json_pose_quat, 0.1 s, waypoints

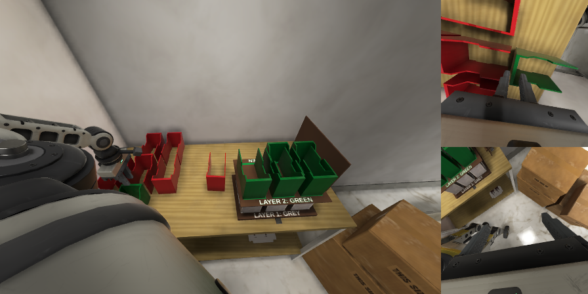R 266 -362 405, 37 14 -92, 36 -93 0, 110. L 144 543 152, 0 0 -100, -76 -65 0, 21. Base. Head 38 43. Camera 105 51 637, 58 45 -68, 62 -79 0
{"right": {"position": [0.266, -0.362, 0.405], "rotation": [0.037, -0.964, -0.178, -0.196], "gripper": 0.110}, "left": {"position": [0.144, 0.543, 0.152], "rotation": [0.002, -0.908, 0.419, -0.001], "gripper": 0.021}, "base": [0.000, 0.000, 0.000], "head": [0.664, 0.751]}

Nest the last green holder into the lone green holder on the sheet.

{"right": {"position": [0.267, -0.362, 0.405]}, "left": {"position": [0.144, 0.543, 0.132], "rotation": [0.003, -0.910, 0.415, 0.001]}, "head": [0.658, 0.750]}
